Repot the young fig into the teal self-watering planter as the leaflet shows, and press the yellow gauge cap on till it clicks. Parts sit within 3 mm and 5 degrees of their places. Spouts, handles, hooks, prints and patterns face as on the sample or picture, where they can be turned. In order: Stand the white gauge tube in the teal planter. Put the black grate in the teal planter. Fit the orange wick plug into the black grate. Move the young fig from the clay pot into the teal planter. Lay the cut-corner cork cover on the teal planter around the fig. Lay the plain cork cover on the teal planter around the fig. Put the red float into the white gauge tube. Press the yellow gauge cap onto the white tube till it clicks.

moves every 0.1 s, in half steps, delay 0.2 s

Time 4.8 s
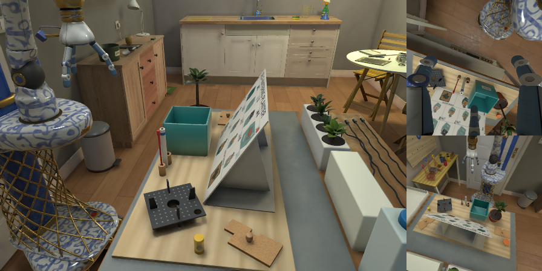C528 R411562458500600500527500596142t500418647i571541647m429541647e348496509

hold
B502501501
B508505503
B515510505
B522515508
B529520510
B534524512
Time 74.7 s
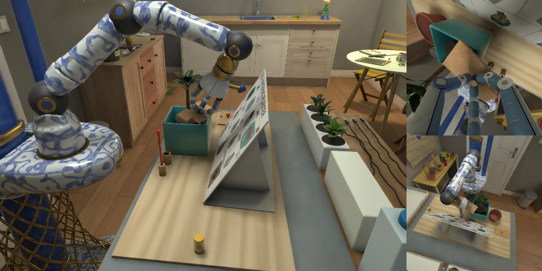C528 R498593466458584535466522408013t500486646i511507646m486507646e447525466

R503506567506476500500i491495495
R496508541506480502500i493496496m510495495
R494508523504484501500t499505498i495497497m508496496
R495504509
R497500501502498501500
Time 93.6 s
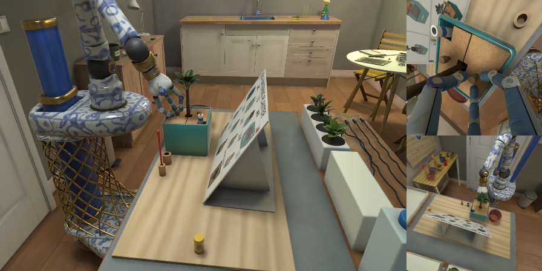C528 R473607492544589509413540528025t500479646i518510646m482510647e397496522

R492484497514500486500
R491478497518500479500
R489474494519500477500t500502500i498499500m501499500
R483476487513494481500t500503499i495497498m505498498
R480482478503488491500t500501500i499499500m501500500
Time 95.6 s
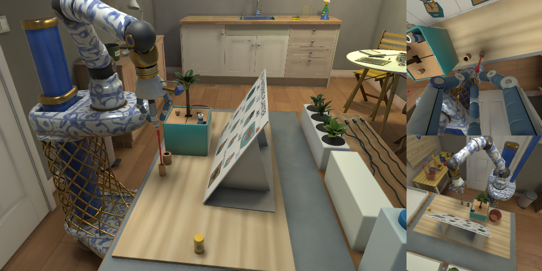C528 R463593443503598518420513442023t500481647i517510647m483510647e400517484

R500498500500498500500
hold
R500500500500500500500
R502502501
R502512501e495510492
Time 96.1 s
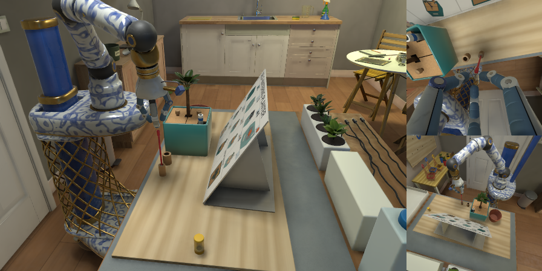C528 R463594443502598518421512440023t500481647i517510647m483510647e401517483

R502524501e489518483
R501530498
R501530498
R500528500
R499524502
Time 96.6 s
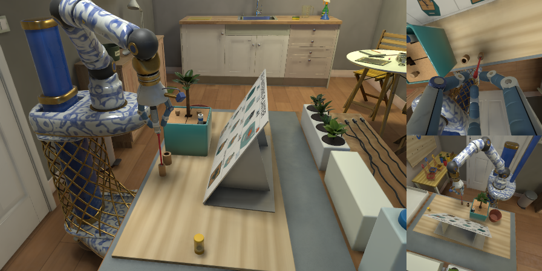C528 R464599443502598518421512440023t500481647i517510647m483510647e399520481

R500512500
R500504500
hold
Rt500503500i497499500m502498500
Rt500505500i495497500m504497500
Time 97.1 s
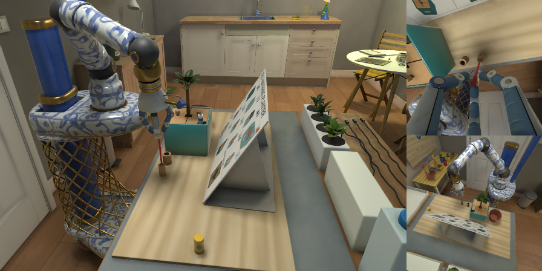C528 R464603443502598518421512440023t500481647i517510647m483510647e399522479

Rt500506500
Rt500506500i495497500m505497500
Rt500505500i495497500m505498500
Rt500506500i495497500m505498500
Rt500506500i495497500m505497500
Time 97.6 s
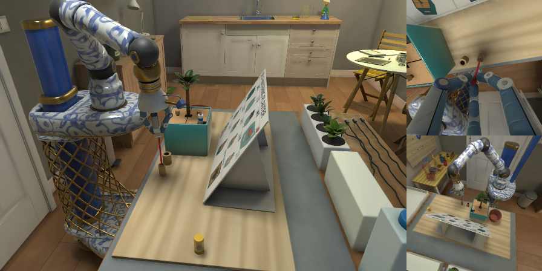C528 R464603443502598518421512440010t500488647i512507647m488507647e399522480

Rt500503499i496498498m504498498
Rt500505496i492495494m508495495
Rt500508494i488493492m512493492
hold
hold
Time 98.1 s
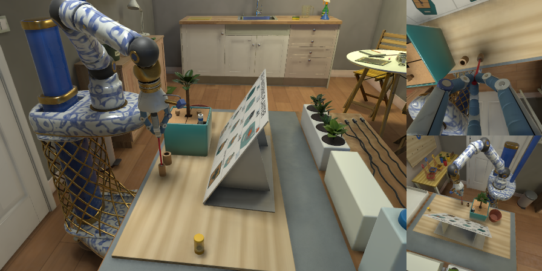C528 R464603443502598518421512440005t500490647i509505647m490506647e399522480

R500480500498500499500
R500460500494500500500
R501444503491498501500
R505432504492494499500
R514428507497484497500
R527426514500474496500
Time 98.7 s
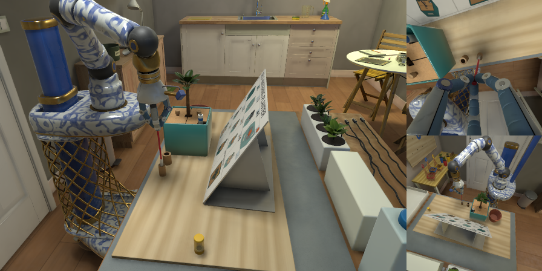C528 R464596443502599513421510439004t500491646i509505647m490505647e399518483

R549424524499466497500
R566422535501460498500
R576428547502458501500
R579436559501460503500
R576446573501460503500
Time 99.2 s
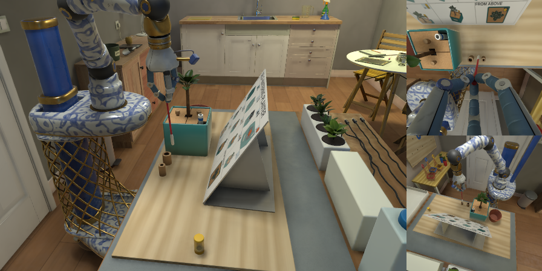C528 R474575448502599512440511421004t500491646i509505647m490505647e405516486

R570456581500460504500
R556470580499464504500
R539482574499470502500
R522492555498474499500
R511502534498480499500
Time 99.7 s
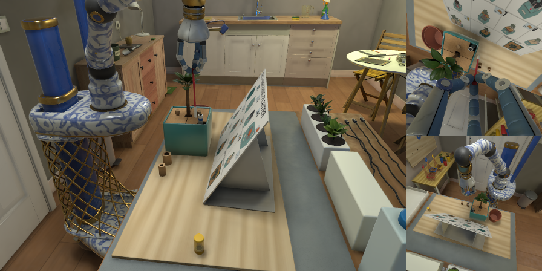C528 R493561467494599511473509404004t500491646i509505647m490505647e423518490

R503504514
R501502503500498500500
R500500500
hold
R500500500
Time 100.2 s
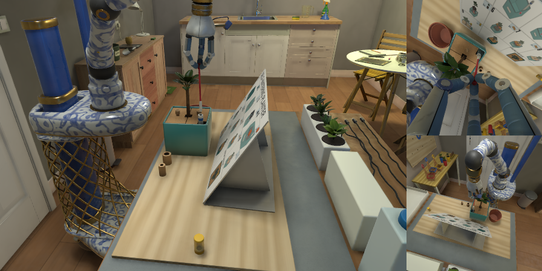C528 R496561475493599509487508401004t500491646i509505647m490505647e425517492

R500508500
R502516501499500502500
R502516501
R502514501
R499514502
R500514500
